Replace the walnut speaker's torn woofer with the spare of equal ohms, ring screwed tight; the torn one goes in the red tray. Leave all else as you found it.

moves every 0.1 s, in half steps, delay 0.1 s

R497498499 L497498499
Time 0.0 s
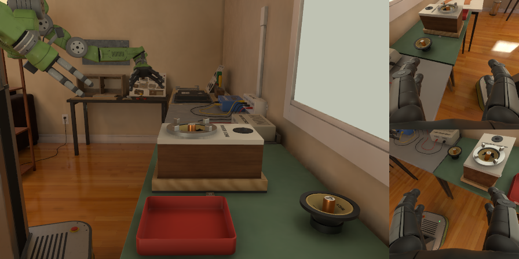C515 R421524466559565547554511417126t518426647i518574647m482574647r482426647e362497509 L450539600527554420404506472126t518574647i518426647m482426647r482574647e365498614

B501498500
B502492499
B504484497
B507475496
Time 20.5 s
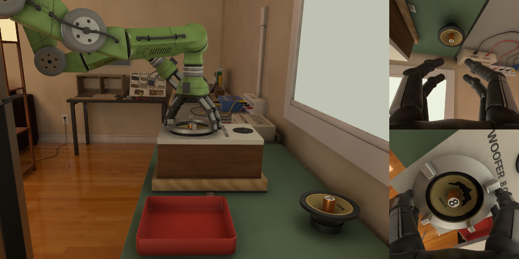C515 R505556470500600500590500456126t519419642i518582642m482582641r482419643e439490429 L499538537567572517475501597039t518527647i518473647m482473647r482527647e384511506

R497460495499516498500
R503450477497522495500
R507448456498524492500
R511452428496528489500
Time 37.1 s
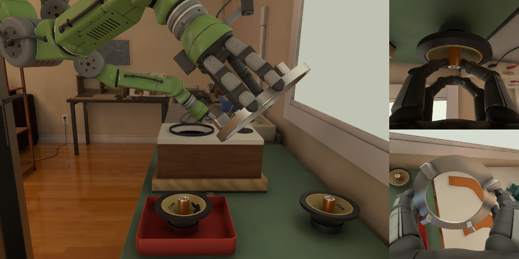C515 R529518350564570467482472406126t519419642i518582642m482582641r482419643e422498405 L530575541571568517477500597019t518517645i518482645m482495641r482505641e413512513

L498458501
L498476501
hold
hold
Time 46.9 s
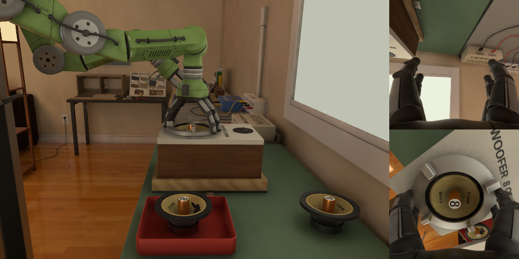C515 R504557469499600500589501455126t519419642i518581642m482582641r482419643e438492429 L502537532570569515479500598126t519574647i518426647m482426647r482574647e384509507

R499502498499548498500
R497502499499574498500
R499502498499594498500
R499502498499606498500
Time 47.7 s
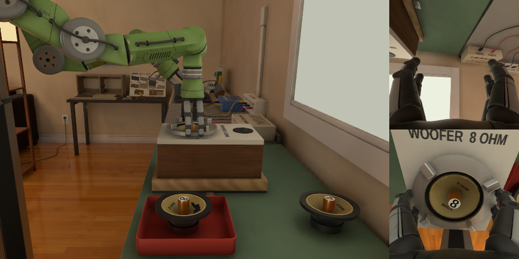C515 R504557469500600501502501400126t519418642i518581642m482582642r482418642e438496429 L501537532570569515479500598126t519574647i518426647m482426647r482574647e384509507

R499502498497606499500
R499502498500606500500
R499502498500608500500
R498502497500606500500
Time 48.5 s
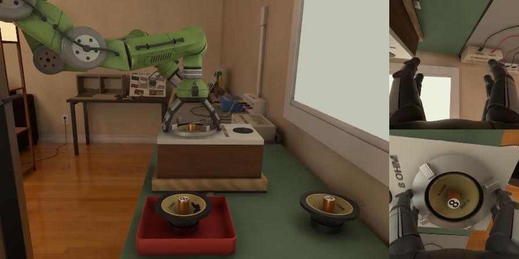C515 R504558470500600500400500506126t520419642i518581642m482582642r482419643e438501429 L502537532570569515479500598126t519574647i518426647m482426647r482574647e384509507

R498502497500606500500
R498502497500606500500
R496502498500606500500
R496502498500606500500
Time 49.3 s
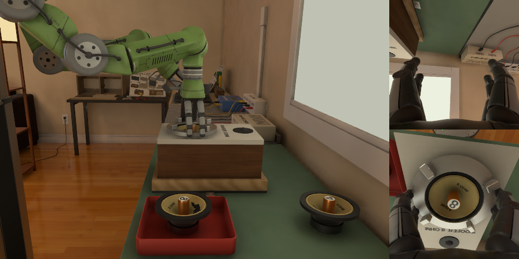C515 R504558469500600500495500600126t519419642i518581642m482582641r482419643e439504429 L502537532570569515479500598126t519574647i518426647m482426647r482574647e384509507

R496502498502606499500
R496502498502606499500
R497502499500606500500
R497502499500606500500
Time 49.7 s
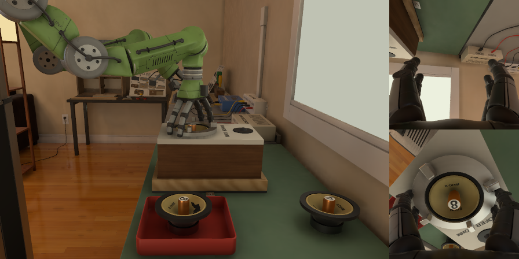C515 R504558469500600500573500568126t519419642i518582642m482582641r482419643e439505430 L502537532570569515479500598126t519574647i518426647m482426647r482574647e384509507

R497502499502604499500
R497502499502592499500
R497502499500576500500t500511504i500482506m500486505r500517506
R497502499499546498500t500504502i500494503m500496502r500506503
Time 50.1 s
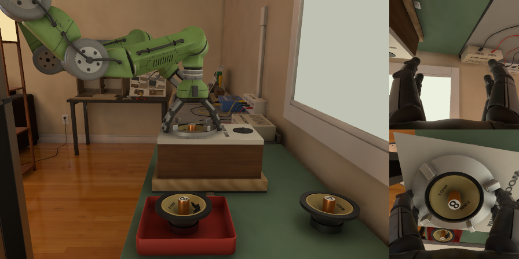C515 R504558469500600500599500511126t519419642i518582642m482582641r482419643e439506429 L502537532570569515479500598126t519574647i518426647m482426647r482574647e384509507

Rt500499500i500501500m500501500r500499500
Rt500499499i500501499m500501499r500499499
Rt500499499i500501499m500501499r500499499
Rt500498498i500501498m500502498r500498498
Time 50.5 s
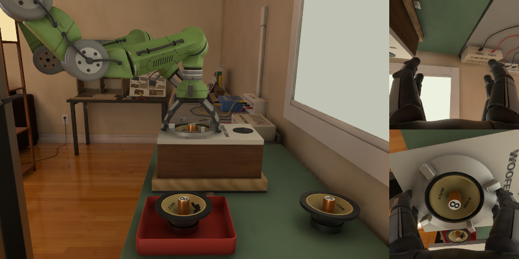C515 R504558469500600500600500490126t519417641i518584641m482584640r482417642e439507429 L502537532570569515479500598126t519574647i518426647m482426647r482574647e384509507

Rt500494496i500505496m500505496r500493495
Rt500494496i500506496m500506496r500493495
Ri500504498m500503498r500496497
Rt500499499
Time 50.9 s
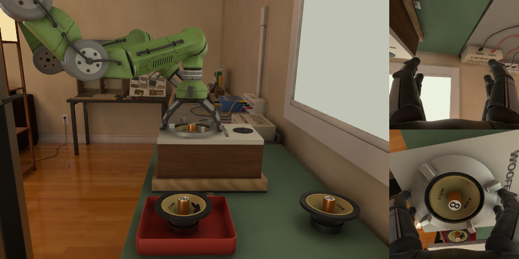C515 R504558469500600500600500491126t519412637i518588637m482589637r482411638e439507429 L502537532570569515479500598126t519574647i518426647m482426647r482574647e384509507

hold
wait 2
R499500498500462500500
R499500498500422500500
R499498498501400502500
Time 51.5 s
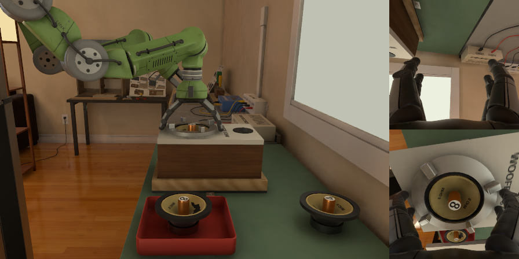C515 R504558469500600500600500501126t519411637i518590637m482590636r482410637e439507429 L502537532570569515479500598126t519574647i518426647m482426647r482574647e384509507

R497498499501394502500
R497498499500390500500e500486500 Le502502499
R498498501500388500500
R499500498500390500500
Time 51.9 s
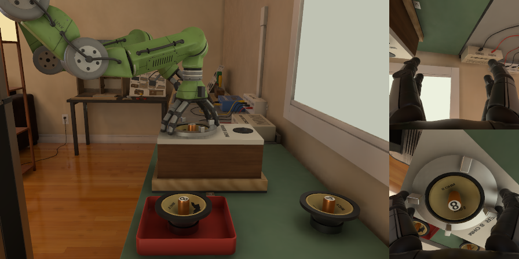C515 R504558469500600500571500570126t519411637i518590637m482590636r482410637e439505429 L502537532570569515479500598126t519574647i518426647m482426647r482574647e384510507

R499500498500390500500
R499498498500388500500
R498498501500388500500
R498498501500390500500
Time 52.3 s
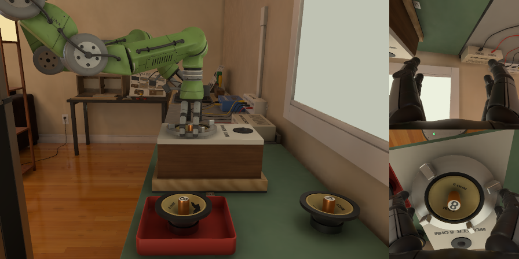C515 R504558469500600500498500600126t519411637i518590637m482590636r482410637e439503429 L502537532570569515479500598126t519574647i518426647m482426647r482574647e384510507

R497500499500390500500
R499498498500390500500
R499498498500390500500
R499498498500390500500
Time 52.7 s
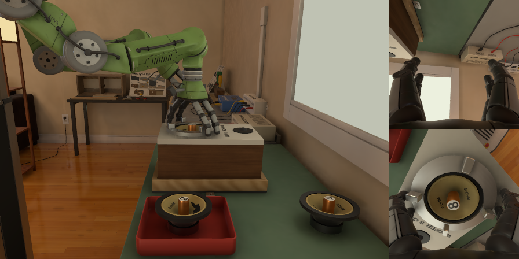C515 R504558470500600500426500567126t519411637i518590637m482590636r482410637e439502429 L502537532570569515479500598126t519574647i518426647m482426647r482574647e384510507

R497500499500388500500
R499498498500388500500
R499498498500390500500
R499498498500390500500
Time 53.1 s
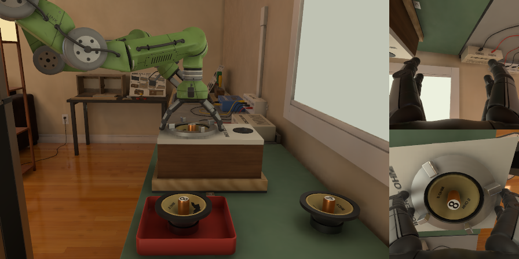C515 R504558470500600500402500482126t519411637i518590637m482590636r482410637e439500429 L502537532570569515479500598126t519574647i518426647m482426647r482574647e384509507

R497498499500390500500
R497498499500396500500
R497500499500410500500
R499500498500444500500
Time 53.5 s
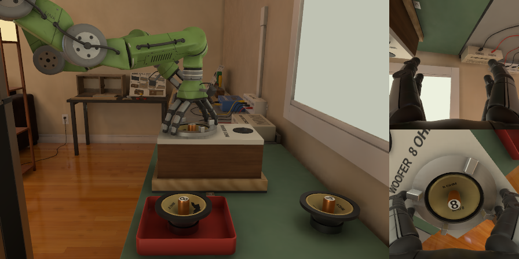C515 R504558470500600500436500423126t519411637i518590637m482590636r482410637e439498429 L502537532570569515479500598126t519574647i518426647m482426647r482574647e384509507

hold
hold
R497498499502500499500t500502502i500496503m500498502r500504503
Rt500508506i500490507m500492506r500509507
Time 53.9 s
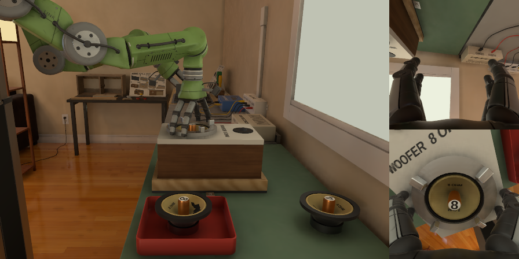C515 R504558470500600500457500410126t519411637i518590637m482590636r482410637e439498429 L502537532570569515479500598126t519574647i518426647m482426647r482574647e384509507

R499498498500500500500t500512508i500487508m500488508r500513508
Rt500512507i500486507m500487508r500514507
Rt500500499i500496502m500497501r500504502
Rt500504501i500489504m500490504r500511504
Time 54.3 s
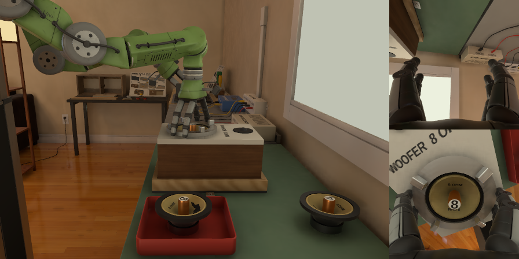C515 R504558470500600500457500410126t519417642i518583642m482584641r482418642e438498429 L501537532570569515479500598126t519574647i518426647m482426647r482574647e384509507

Rt499510504i500480507m500481507r500519507
Rt499514505i500475508m500477508r500525508
R498500501500506500500m500477508
R498500501500538500500i500477508r500525508
R497500499500576500500e500498500 Le500502500
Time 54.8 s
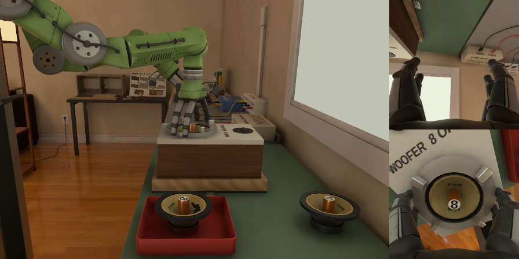C515 R504558470500600500456500410126t519419642i518581642m482582642r482419642e439498429 L502537532570569515479500598126t519574647i518426647m482426647r482574647e384510507

R497500499499598498500
R497500499499604498500
R498500501500604500500
R498500501500604500500
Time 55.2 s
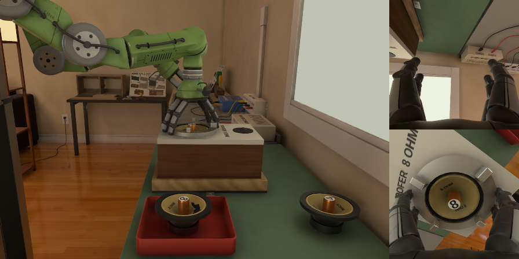C515 R504558469500600500411500455126t519419642i518581642m482582642r482419642e438498429 L502537532570569515479500598126t519574647i518426647m482426647r482574647e384510507

R497500499500606500500
R498500501499606498500
R500500500499606498500
R500500500500606500500
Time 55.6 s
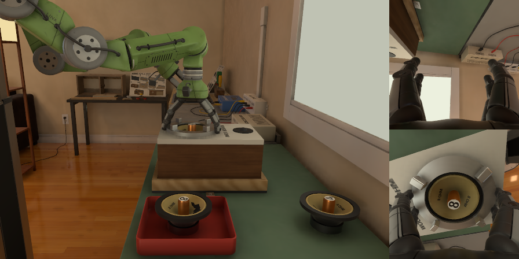C515 R504558469500600500404500529126t519419642i518581642m482582642r482419642e439500429 L502537532570569515479500598126t519574647i518426647m482426647r482574647e384510507

R500500500500606500500
R498500501499606498500
R498500501499606498500
R500500500500606500500
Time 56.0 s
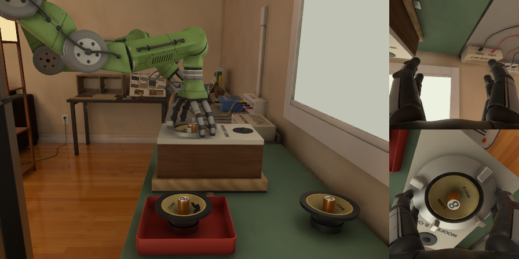C515 R504558469500600500452500588126t519419642i518581642m482582642r482419642e439502429 L501537532570569515479500598126t519574647i518426647m482426647r482574647e384510507

R500500500500606500500
R500500500499606498500
R500500500499606498500
R500500500500606500500
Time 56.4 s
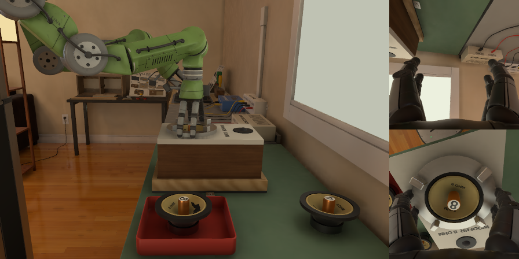C515 R504558470500600500528500596126t519419642i518581642m482582642r482419642e439504429 L501537532570569515479500598126t519574647i518426647m482426647r482574647e384510507

R500500500500606500500
R500500500500604500500
R499500498500592500500t499513505m500479507
R499500498500580500500
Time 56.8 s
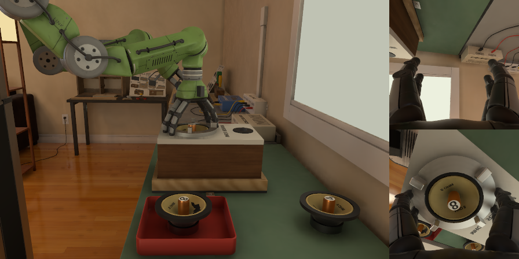C515 R504558470500600500587500549126t519419642i518581642m482582642r482419642e439505429 L502537532570569515479500598126t519574647i518426647m482426647r482574647e384510507

R500500500500566500500
R499500498500550500500
R499500498500528500500
hold
